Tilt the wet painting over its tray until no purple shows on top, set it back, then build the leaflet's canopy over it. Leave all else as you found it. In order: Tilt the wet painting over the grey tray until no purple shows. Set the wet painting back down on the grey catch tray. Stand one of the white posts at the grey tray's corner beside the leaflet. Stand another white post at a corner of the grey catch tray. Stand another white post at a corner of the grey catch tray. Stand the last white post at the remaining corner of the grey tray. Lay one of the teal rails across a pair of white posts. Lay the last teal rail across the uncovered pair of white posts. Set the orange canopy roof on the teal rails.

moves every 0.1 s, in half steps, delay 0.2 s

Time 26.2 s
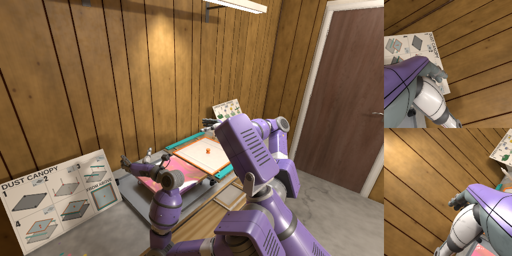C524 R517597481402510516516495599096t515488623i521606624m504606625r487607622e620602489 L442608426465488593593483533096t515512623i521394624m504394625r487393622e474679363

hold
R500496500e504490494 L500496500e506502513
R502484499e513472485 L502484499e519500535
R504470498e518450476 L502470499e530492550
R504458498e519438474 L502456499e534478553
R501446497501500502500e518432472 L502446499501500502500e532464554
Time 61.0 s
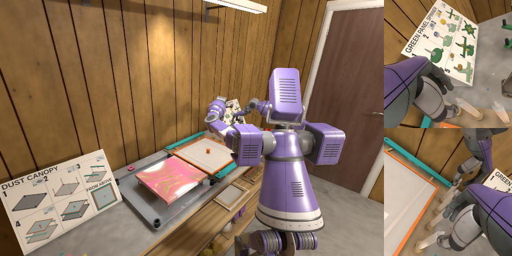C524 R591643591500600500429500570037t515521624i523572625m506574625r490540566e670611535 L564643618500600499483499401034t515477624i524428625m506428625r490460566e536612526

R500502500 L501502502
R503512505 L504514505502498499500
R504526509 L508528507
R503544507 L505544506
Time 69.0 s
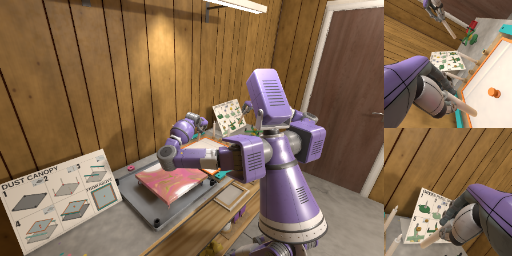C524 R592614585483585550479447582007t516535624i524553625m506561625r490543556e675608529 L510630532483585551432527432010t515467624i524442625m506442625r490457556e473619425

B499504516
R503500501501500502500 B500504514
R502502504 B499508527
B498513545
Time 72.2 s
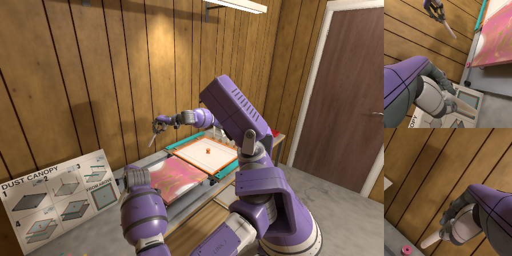C524 R447614494450585518423447536007t516534624i524553625m506561625r490543556e541608523 L436630397450585519510527404010t515467624i524442625m506442625r490457556e494619301

B509515557
Rt498509497i499499499m500492496 B508511545
Rt498507498m500493497 B504506526
hold
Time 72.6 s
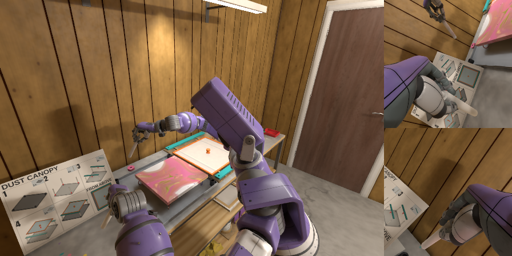C524 R429614467448585510418447523007t516534624i524553626m506561625r490543556e521608513 L433631370448585511525527407010t515467624i524442625m506442625r490457556e505619286

hold
Rt500508498
hold
hold
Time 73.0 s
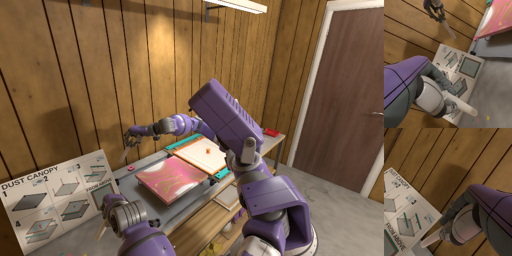C524 R425614459447585508418447520008t515534624i523553625m506561625r490543556e515608509 L434630363448585509529527408010t515467624i524442625m506442625r490457556e509619282

hold
hold
R485510509497504495500 L512502521497504495500
R465522519496510486500 L526506541496508486500
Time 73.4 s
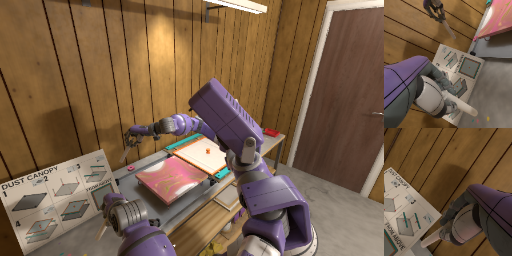C524 R424614459447585508418447520008t515534624i523554625m506561625r490543556e515608509 L433631363448585509529527408010t515467624i524442625m506442625r490457556e508619282

R444534531492516477500 L538510566493510477500
R433540536490518474500 L546510580492512473500
R428546540490520469500 L551512589490516469500
R427548541490522469500t500510497m499492497 L553512590490516469500
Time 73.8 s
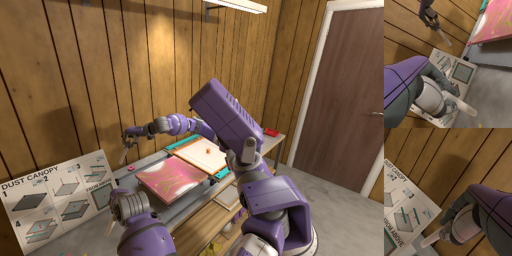C524 R416619464458591507414458529008t515534624i523554625m506561625r490543556e507608504 L440632373459591508526521406010t515467624i524442625m506442625r490457556e500619289

R425546542490522469500t500511496i500498499m499492496 L553512590490516469500
R423548543490522469500m499491496e436488435 L555514593490516469500e445486577
R428550540491520471500m500491496 L551518589491514471500e454488575
R436552537491520476500 L546524580492514473500
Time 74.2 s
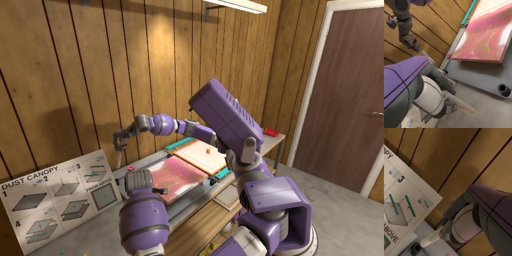C524 R402629472482598505412481545007t515535624i524554625m506561625r490543556e494608492 L452635392481598505518508402010t515467624i524442625m506442625r490457556e488617304

R451558527493516481500 L537536560494510478500
R469560519497510488500 L522546538498506486500
R485556509 L513550518
R495544503 L504542505
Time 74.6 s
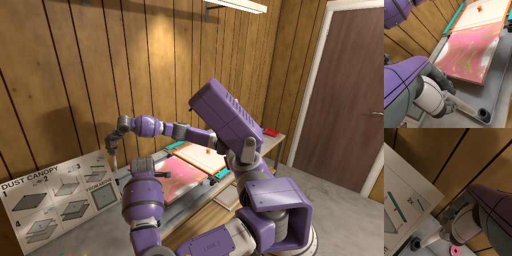C524 R391639479498600500417498555007t515535624i524553625m506561625r490543556e486607480 L460640406497600500511501401010t515467624i524442625m506442625r490457556e482617315

R498526501t500509497i499499500m500492496 L502524499
Rt500507498m500493497
hold
Ri500499500
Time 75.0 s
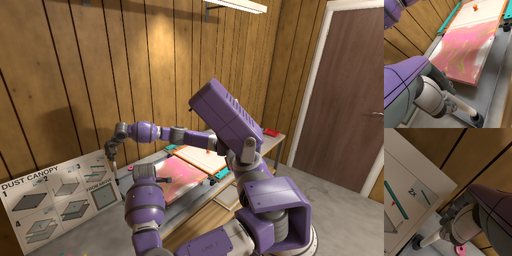C524 R389649480500600500418500557007t515534624i524553625m506561625r490543556e484610477 L462649408500600500510500401010t515467624i524442625m506442625r490457556e482622316

L500502500
R498502501 L498504501498500501500
R496508500498500501500 L497508499496500502500t501488496i498506498m500504498
R496512500 L497512499495500503500
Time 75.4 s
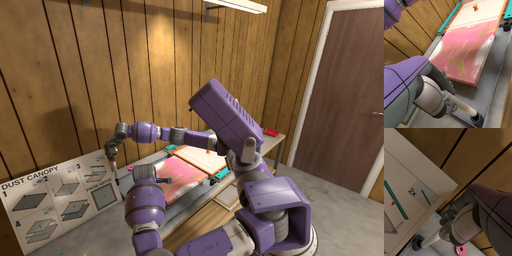C524 R389649480500600500418500557008t516534624i524554625m506561625r490543556e484610477 L462649408500600500510500401010t515467624i524442625m506442625r490457556e482622316

R496516502496500502500 L498516501
R496518502 L498518501498500501500
R498522501 L500522500498500501500
R499518498 L500520500
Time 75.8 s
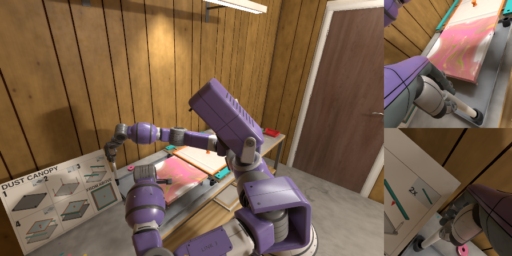C524 R388651480499600498418500557008t516534624i524554625m506561625r490543556e484611476 L462651408499600498510498401010t515467624i523442625m506442625r490457556e482622316

R500516500 L500516500
L500508500
R500504500
L500500500
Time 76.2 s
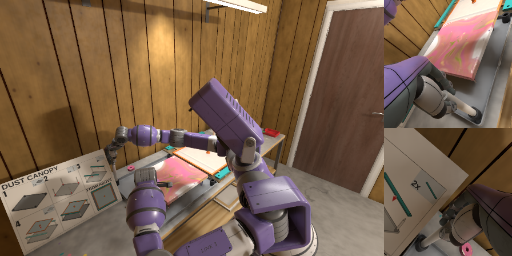C524 R388656480499600498418500557008t516534624i524553625m506561625r490543556e484614476 L462656408498600497510497401010t515467624i523442625m506442625r490457556e483625316

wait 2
R500506500 L500506500
R500514500 L500514500
R500520500 L500520500
R500522500 L500522500
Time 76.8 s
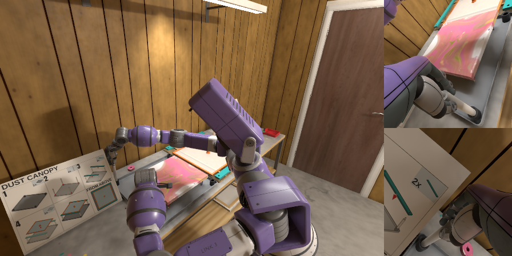C524 R388657480499600498418500557008t516534624i524553625m506561625r490543556e484614476 L462657408498600497510497401010t515467624i523442625m506442625r490457556e483625316

R500522500 L500522500
R500522500t500509498 L500520500
R501516502t500510497i499498499m500492497
Rt500511497
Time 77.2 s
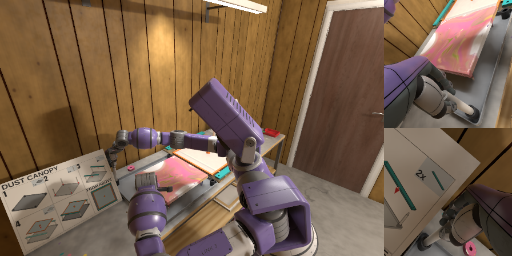C524 R388660480499600498417500556008t516534624i524553625m506560625r490543556e484616476 L462661408498600497510497401010t515467624i523442625m506442625r490457556e484627316

L500506500
Rt499511497
Rt499508498m499494498 Lt501492497i499505498m500503499
Rt500503499i500499500m500498499 Lt500497500i500502500m500501500
Rt500499500i500501500m500501500 Lt500501500i500499500m500499500
Rt500499500i500502500 Lt500501500i500498500m500498500
